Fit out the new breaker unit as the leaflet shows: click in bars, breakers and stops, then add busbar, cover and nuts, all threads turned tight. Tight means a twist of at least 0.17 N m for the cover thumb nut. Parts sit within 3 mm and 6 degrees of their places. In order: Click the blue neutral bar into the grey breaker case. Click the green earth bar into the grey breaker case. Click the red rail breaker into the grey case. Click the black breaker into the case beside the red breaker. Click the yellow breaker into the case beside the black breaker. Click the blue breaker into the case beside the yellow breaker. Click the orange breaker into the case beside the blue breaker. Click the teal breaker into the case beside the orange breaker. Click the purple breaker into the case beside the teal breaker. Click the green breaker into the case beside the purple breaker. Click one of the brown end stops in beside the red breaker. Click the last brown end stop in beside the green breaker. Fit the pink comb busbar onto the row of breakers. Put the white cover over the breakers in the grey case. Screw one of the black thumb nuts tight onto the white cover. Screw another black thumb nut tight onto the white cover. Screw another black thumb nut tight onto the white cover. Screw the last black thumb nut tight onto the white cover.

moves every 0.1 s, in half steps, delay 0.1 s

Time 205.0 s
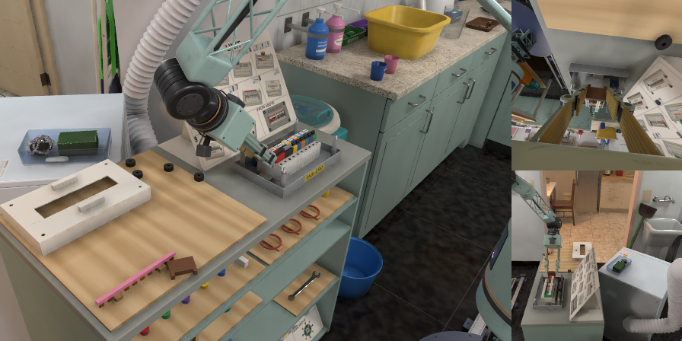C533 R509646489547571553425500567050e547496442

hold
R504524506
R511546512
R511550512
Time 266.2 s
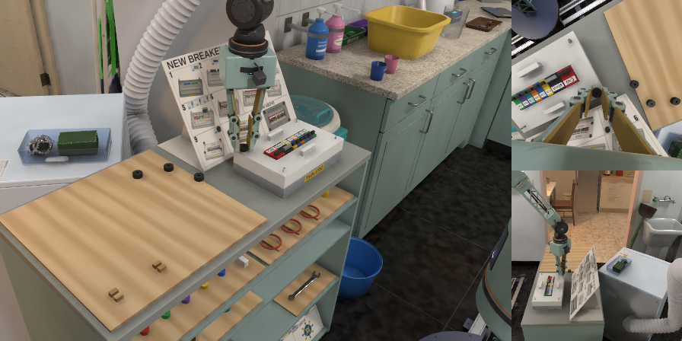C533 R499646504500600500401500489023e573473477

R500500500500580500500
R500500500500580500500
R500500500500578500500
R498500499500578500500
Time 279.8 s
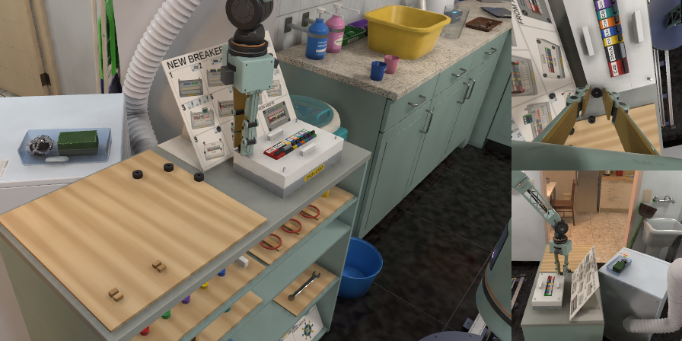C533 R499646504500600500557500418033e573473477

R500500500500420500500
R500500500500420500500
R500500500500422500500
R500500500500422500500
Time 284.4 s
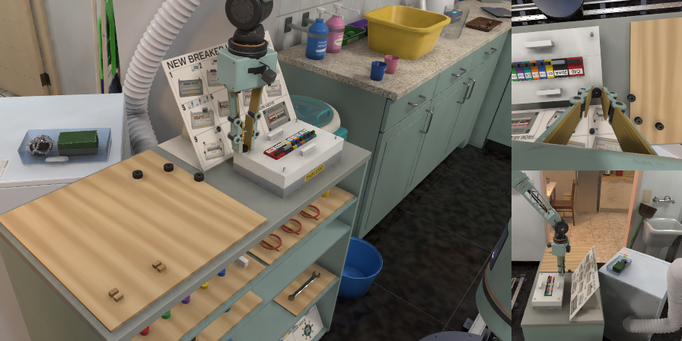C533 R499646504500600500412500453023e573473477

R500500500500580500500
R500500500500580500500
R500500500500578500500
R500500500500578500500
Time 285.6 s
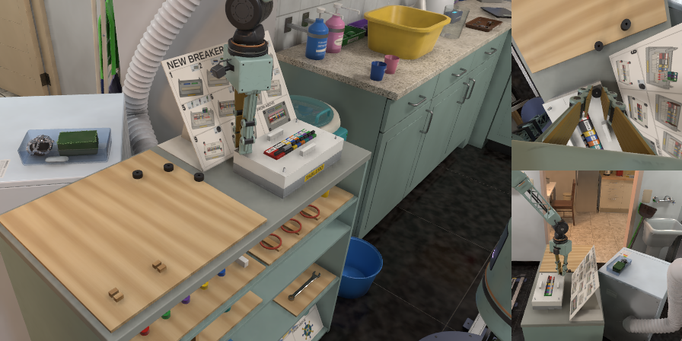C533 R499646504500600500478500598023e573473477

R500500500500580500500
R500500500500578500500
R500500500500578500500
R500500500500580500500
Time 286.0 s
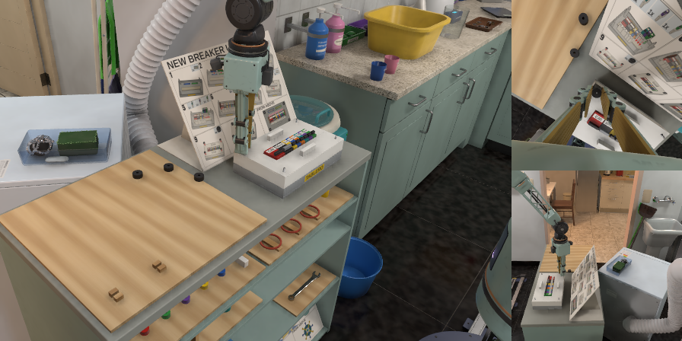C533 R499646504500600500538500592023e573473477

R500500500500580500500
R500500500500578500500
R500500500500578500500
R500500500500578500500
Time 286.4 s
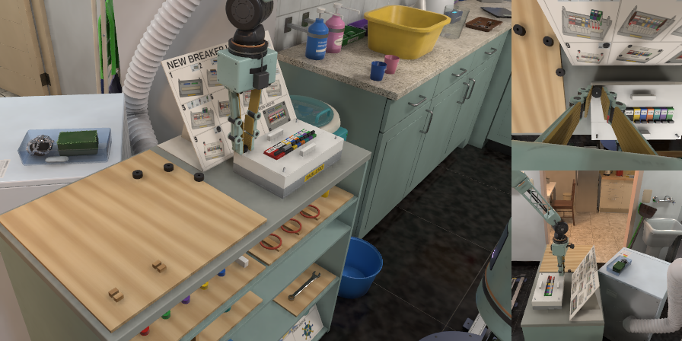C533 R499646504500600500585500553023e573473477

R500500500500578500500
R500500500500580500500
R500500500500580500500
R500500500500578500500
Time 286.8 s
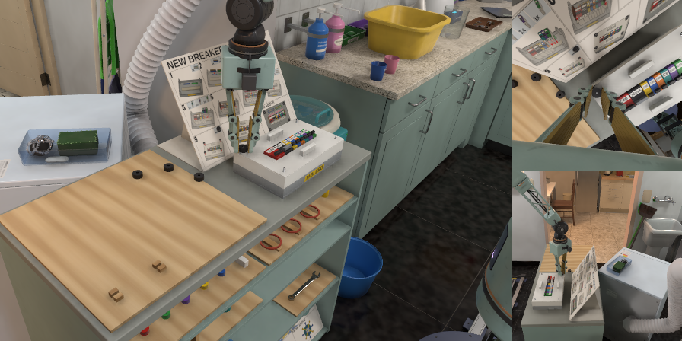C533 R499646504500600500600500495023e573473477

R500500500500578500500
R500500500500580500500
R500500500500580500500
R500500500500580500500
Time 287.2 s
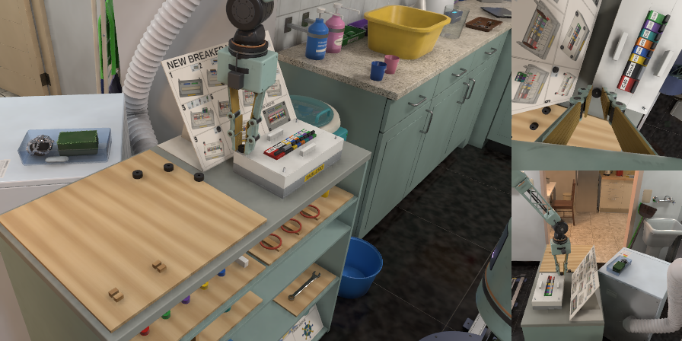C533 R499646504500600500579500438023e573473477

R500500500498578499500
R500500500498578499500
R500500500500576500500
R500500500500568500500
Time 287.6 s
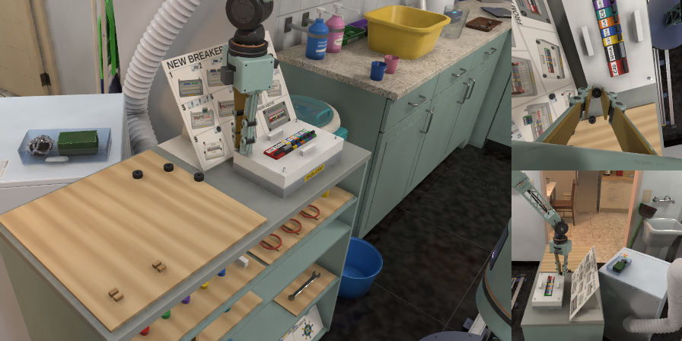C533 R499646504500600500529500404023e573473477

R500500500500556500500
R500500500500540500500
R500500500500524500510
R500500500500510500500
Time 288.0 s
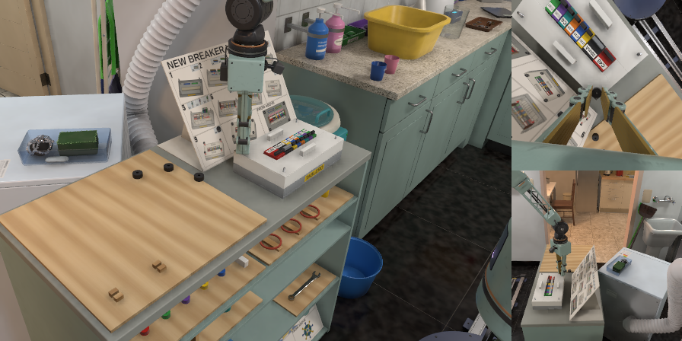C533 R499646504500600500492500400023e573473477

hold
hold
hold
hold
R500500500500466500500
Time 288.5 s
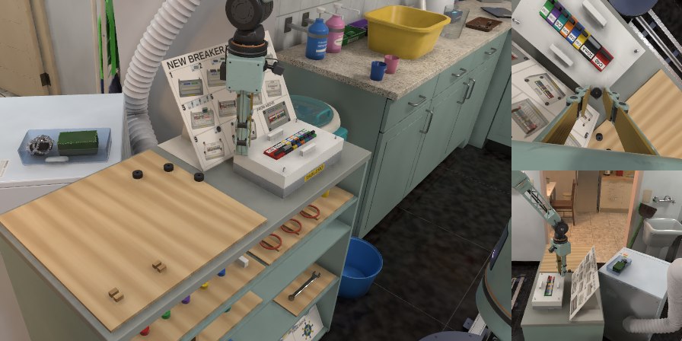C533 R499646504500600500489500401033e573473477

R500500500500432500500
R500500500500420500500
R500500500500420500500
R500500500500420500500
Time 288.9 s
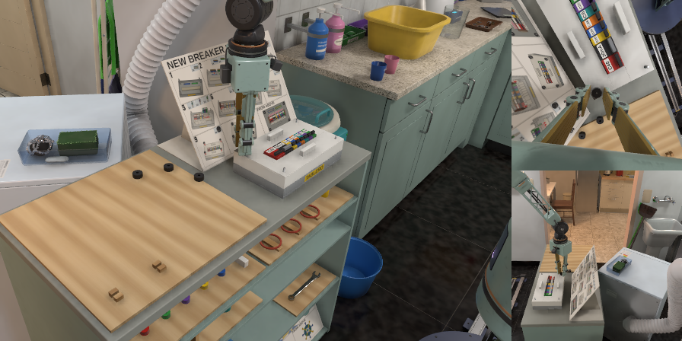C533 R499646504500600500537500407033e573473477

R500500500500422500500
R500500500500422500500
R500500500500420500500
R500500500500420500500
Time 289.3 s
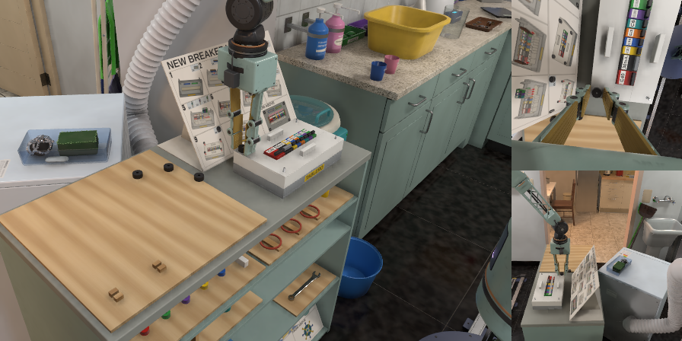C533 R499646504500600500584500446033e573473477

R500500500500422500500
R500500500500422500500
R500500500500420500500
R500500500500420500500
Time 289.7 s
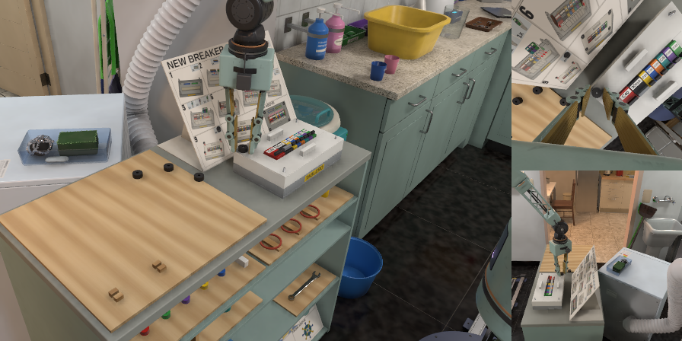C533 R499646504500600500600500504033e573473477

R500500500500422500500
R500500500500422500500
R500500500500420500500
R500500500500420500500
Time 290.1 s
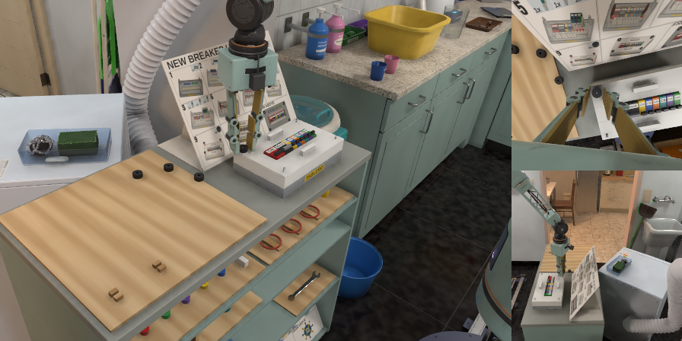C533 R499646504500600500579500561033e573473477

R500500500500422500500
R500500500500424500500
R500500500500430500500
R499500502500440500500
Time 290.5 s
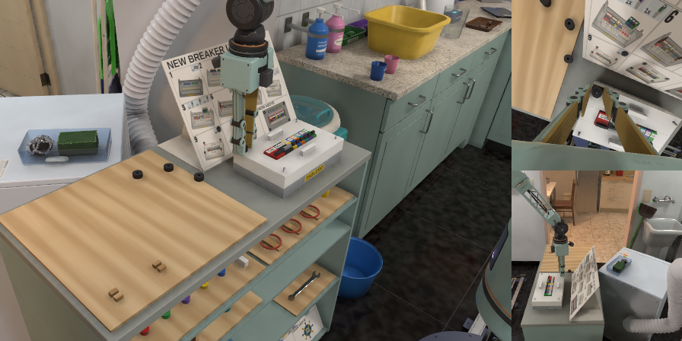C533 R499646504500600500537500593033e573473477

R499500502500458500500
R500500500500474500480
R501500498502488501500
R500500500
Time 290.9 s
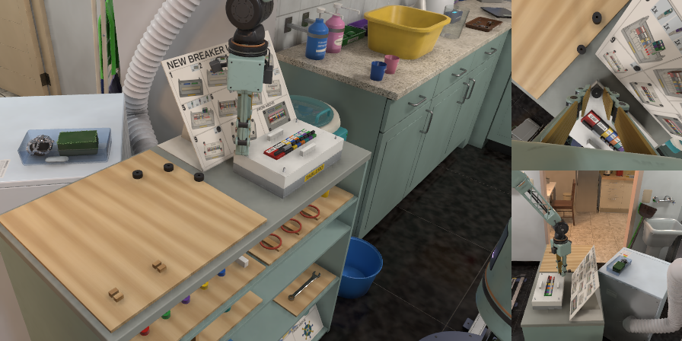C533 R499646504500600500502500600033e573473477

R500500500500500500500
hold
hold
R500500500500508500500
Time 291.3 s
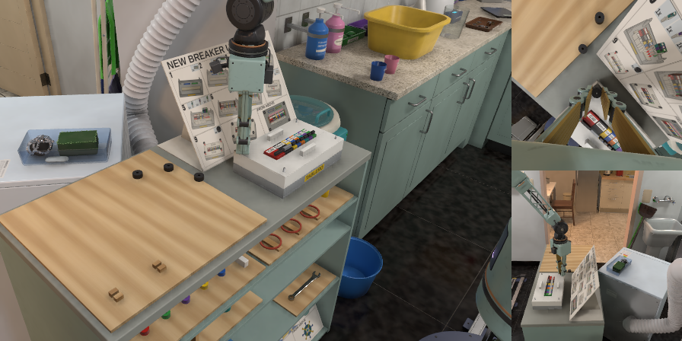C533 R499646504500600500502500600023e573473477

R500500500500538500500
R500500500500566500500
R500500500500576500500
R500500500500578500500
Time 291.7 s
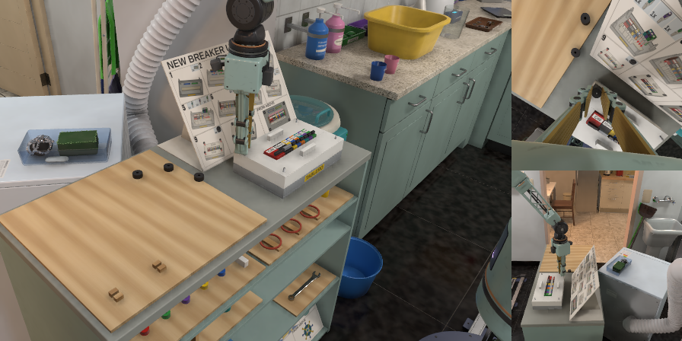C533 R499646504500600500536500593023e573473477

R500500500500578500500
R500500500500576500500
R500500500500576500500
R500500500498578499500
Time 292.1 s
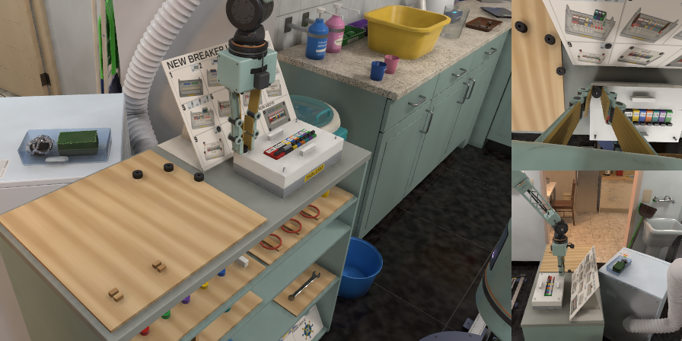C533 R499646504500600500582500557023e573473477

R500500500500578500500
R500500500500578500500
R500500500500578500500
R500498500500576500500
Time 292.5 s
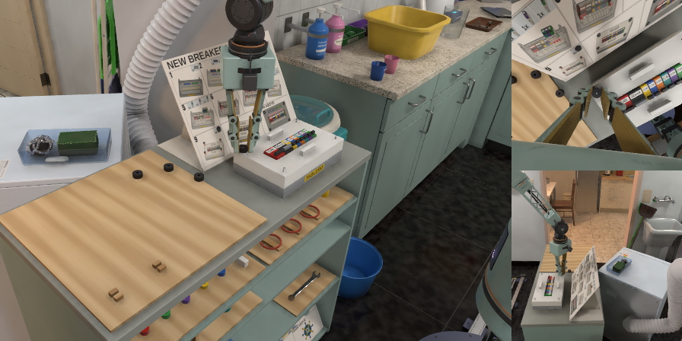C533 R499647504500600501600500508023e572474477

R500498500500576500500
R500498500499574502500
R500498500499570502500
R500498500500564500500
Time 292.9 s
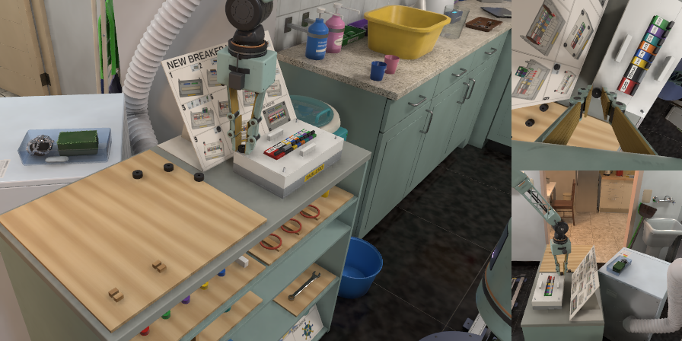C533 R499647504500600500584500446023e573473477

R498498499500558500500
R498498499500554500500
R500500500500550500500
R500500500500546500500
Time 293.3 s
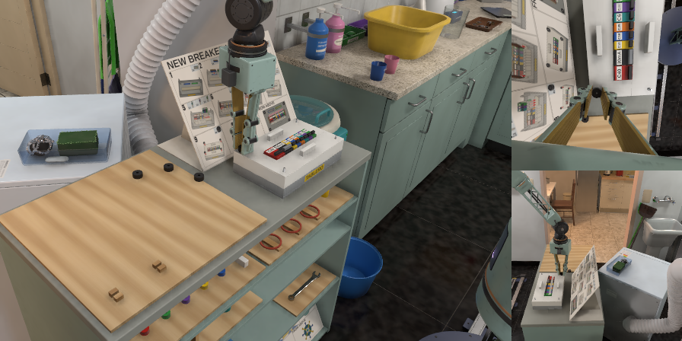C533 R499647504500600500554500416023e572474477

R500498500499542502500
R500498500500534500500
R500498500500526500500
R500500500500516500500
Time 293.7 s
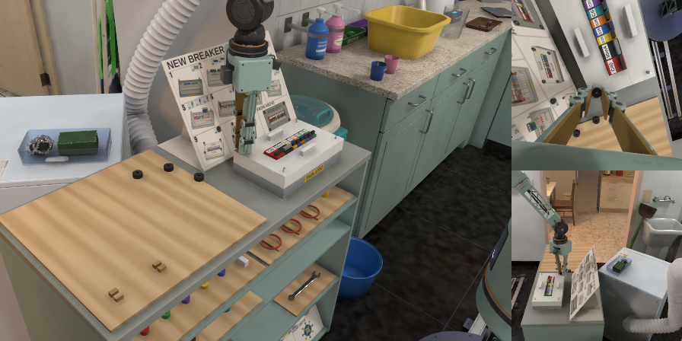C533 R499647504500600500529500404023e573474477

hold
hold
R500500500501502498510
hold
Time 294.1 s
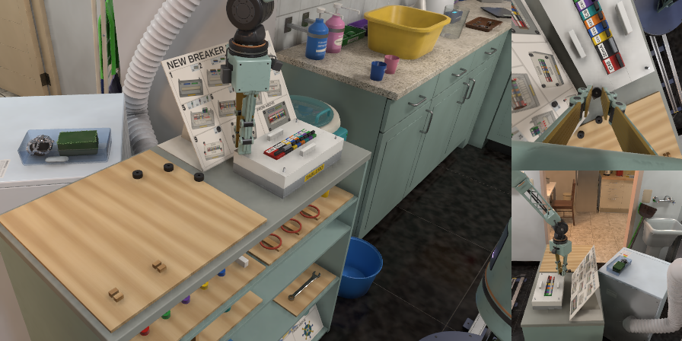C533 R499647504500600500525500403023e573473477

R500500500500502500500
hold
hold
hold
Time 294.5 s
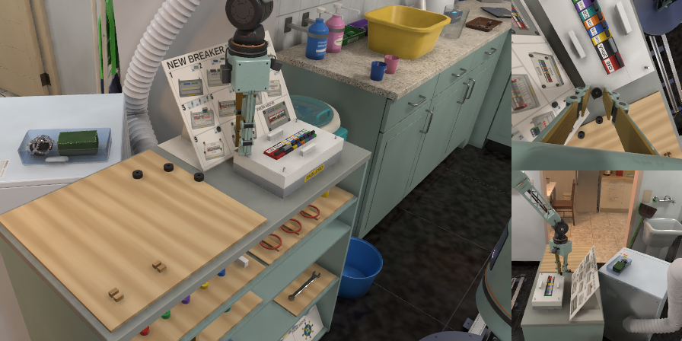C533 R499647504500600500524500403034e573473477

R500490500
R498480499500498500500
R490468499500488500500
R476462496500476500507
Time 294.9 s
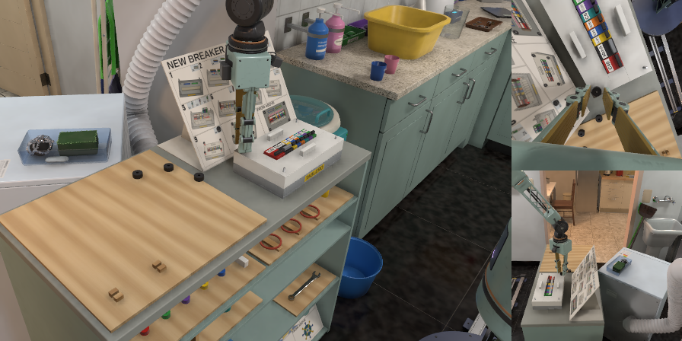C533 R498643504500600500528500404034e574472476

R458464492500458500500
R443472488500442500500
R433488487501430498500
R429496485500424500500
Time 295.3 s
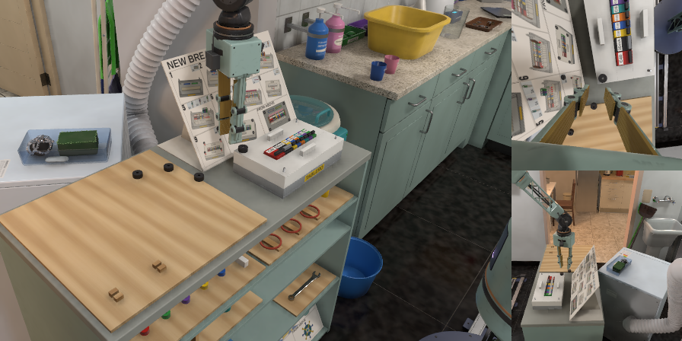C533 R487636501500600500564500423041e571474474

R427502485500422500500
R427502485499422502500
R427504485499424502500
R426502487499424504500
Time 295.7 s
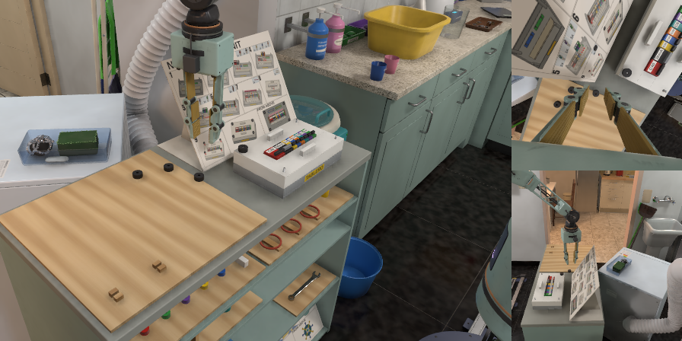C533 R473636498501600500594499466041e564480472

R425504484499424504500
R427506485501424504500
R424518486501424504500
R427530485501424503500
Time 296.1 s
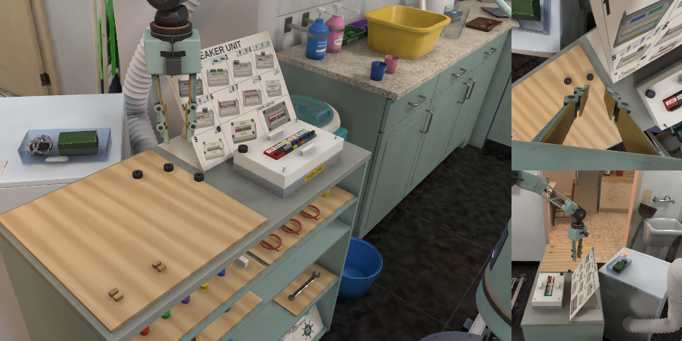C533 R455637495501600500595499531041e552493470

R424550486501422503500
R427566485499424504500
R434570489499432504500
R445562489501442504500
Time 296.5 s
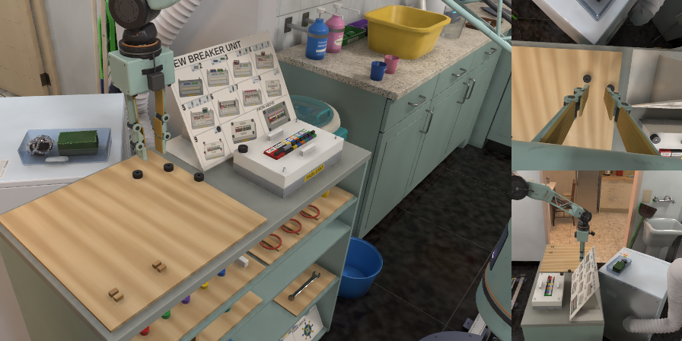C533 R439650492502600500563499578041e540512469

R461544490500460506500
R474528495500476506500
R487512500501488504500
hold
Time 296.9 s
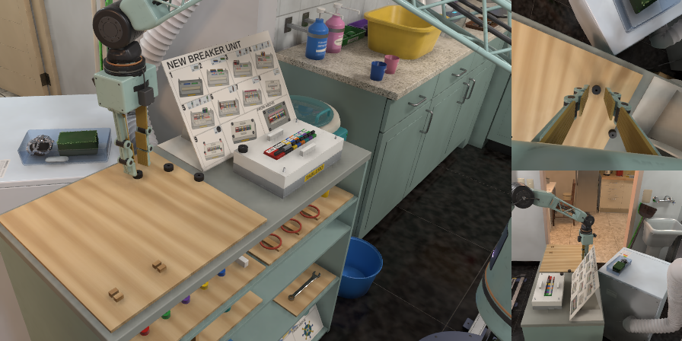C533 R433656490501600500543500590041e535520468

hold
hold
R502508501
R500514500
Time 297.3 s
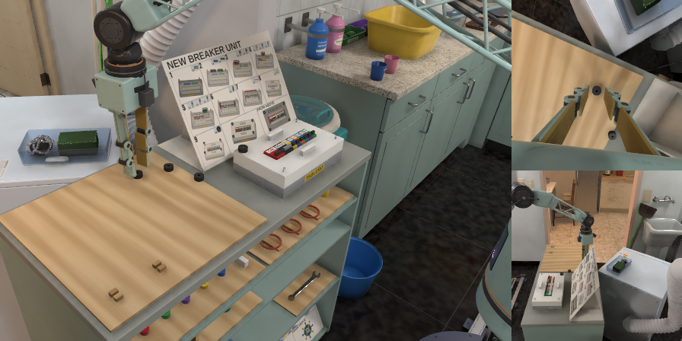C533 R433657490500600500544500590041e536519468

R500520500
R500520500
R500514500
R500506500
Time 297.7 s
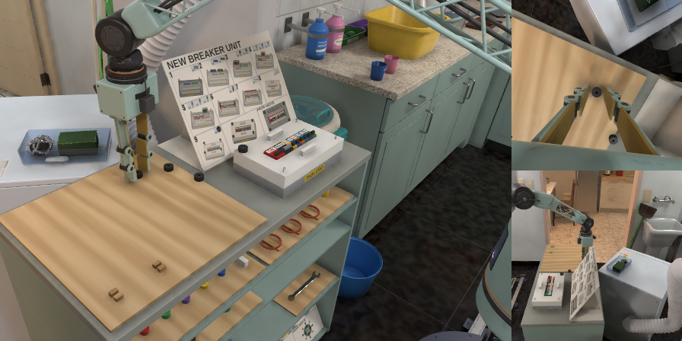C533 R433661490500600500544500590041e535521468

hold
R500500500499500502472
hold
hold
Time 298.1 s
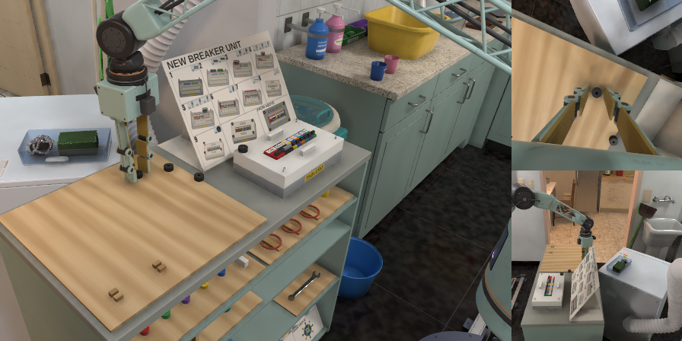C533 R433661490500600500544500590033e535521469

hold
hold
hold
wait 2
R508490501500492500500
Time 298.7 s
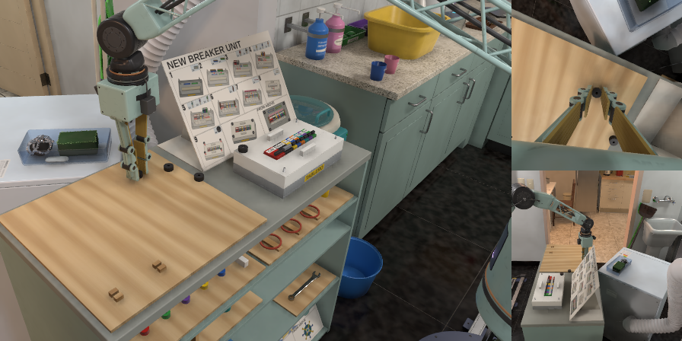C533 R433661490500600500544500590023e535521469

R520480498500482500500
R537460496500466500500
R551446495501452498500
R566428494501440498500
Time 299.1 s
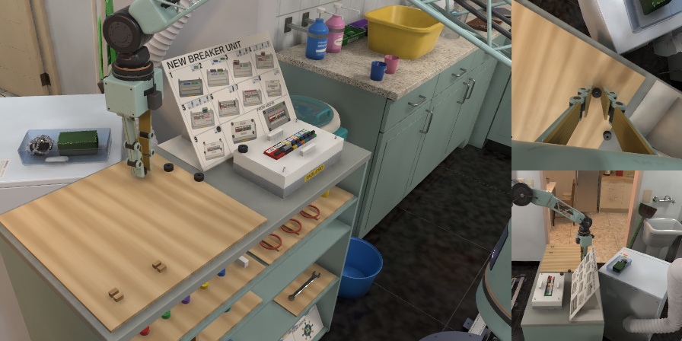C533 R439655490499600500525500597023e541509468

R575426492499430496500
R579436492500426494500
R575452492500428494500
R575474492500428494500
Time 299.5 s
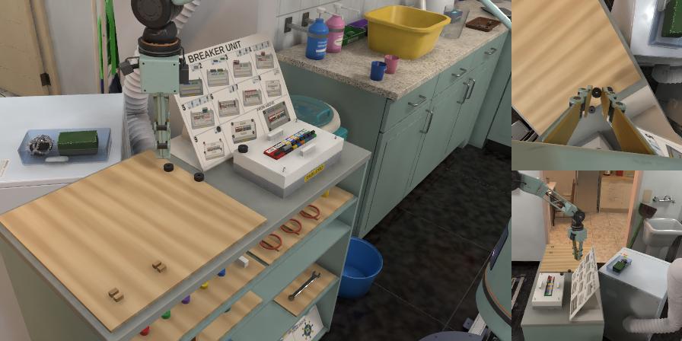C533 R455641488497600501472499596023e554489466

R577488493500426494500
R577498491499426496500
R577498491499428496500
R577498493499428496500
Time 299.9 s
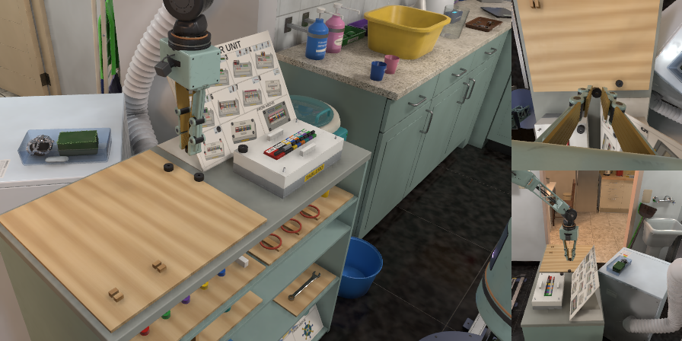C533 R472638487498600501425498566023e564478465

R577500493499428496500
R577500493499428496500
R577500493499426496500
R577500493499428496500
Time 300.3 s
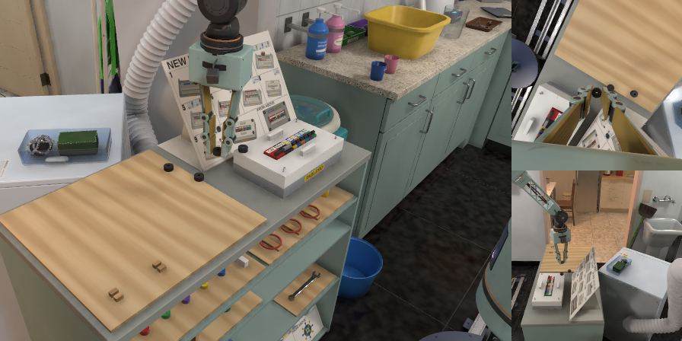C533 R489638485498600500401498516023e573470465

R577500493499428496500
R577498493501428496500
R577500491501426496500
R575500492499426497500
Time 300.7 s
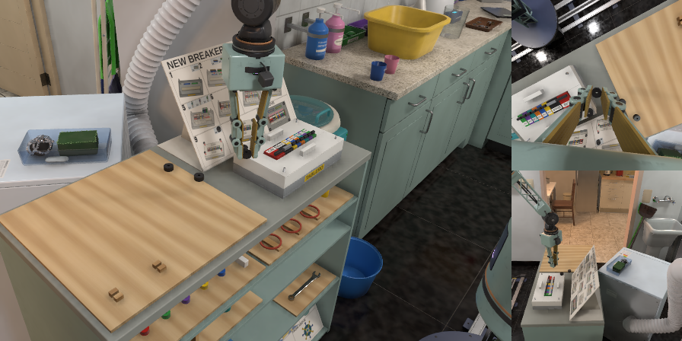C533 R506638484499600501408499461023e581462464

R572502494499430497500
R566506494499438496500
R555512494499448496500
R537514498499466496500
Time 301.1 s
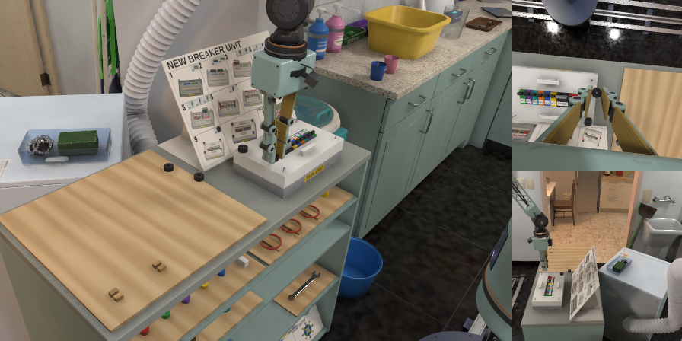C533 R521639482499600500439499421023e588458464

R522510499499480497500
R507506498
R503502499501498498500
hold
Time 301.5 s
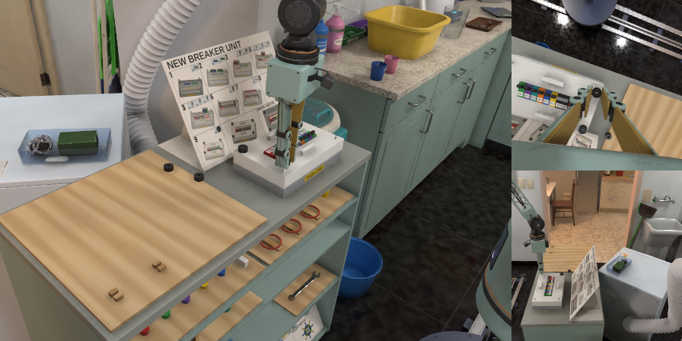C533 R525641482500600500450499413023e588458464

hold
R498504499
R498508499
R500514500
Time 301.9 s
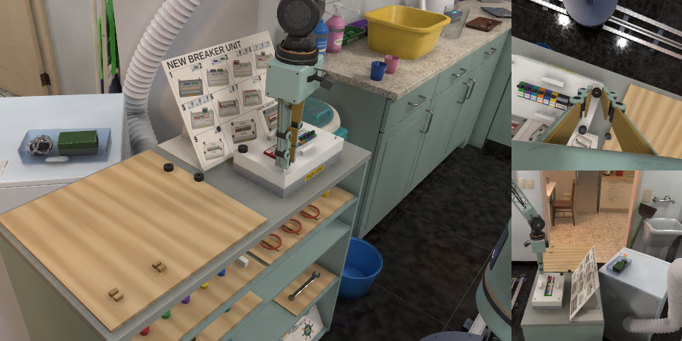C533 R525642482500600500450500413023e587459464

R500516500
R500516500
R500512500
R500508500
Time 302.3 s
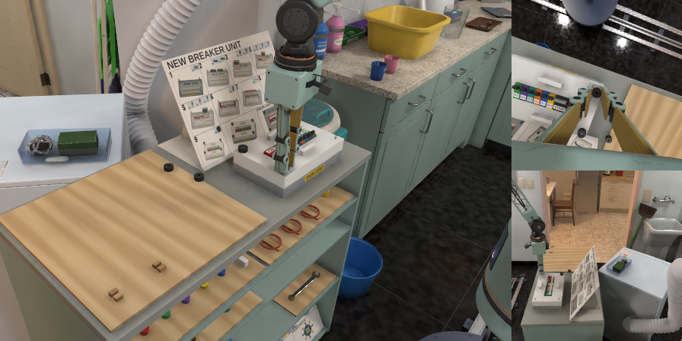C533 R525645482500600500450500413023e584460465

R500506500
hold
hold
R500504500500534500500
R500504500500568500500
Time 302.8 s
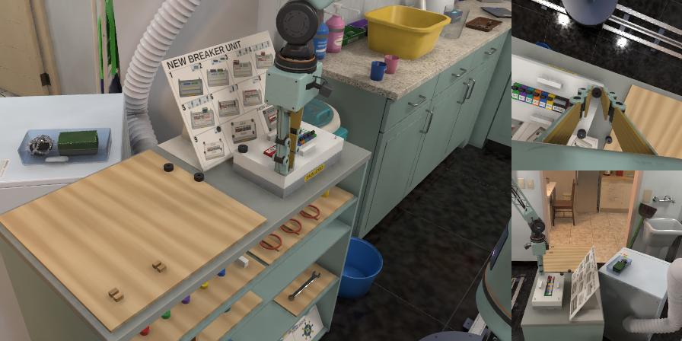C533 R525645482500600500447500415023e584460465

R500504500500580500500
R500504500500580500500
R500504500500580500500
R500504500500580500500
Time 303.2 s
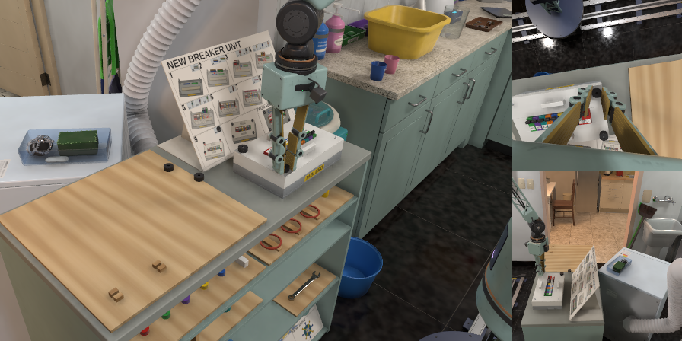C533 R525645482500600500408500460023e584460465

R500504500500580500500
R500504500500580500500
R500504500500580500500
R500504500500580500500
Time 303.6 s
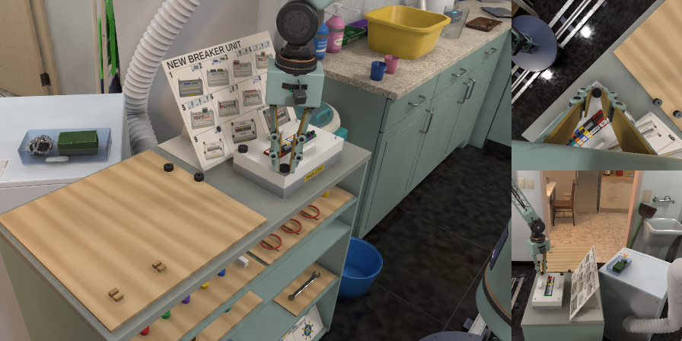C533 R525645482500600500402500520023e584460465

R500504500500580500500
R500504500500580500500
R500504500500582500500
R500504500500580500500
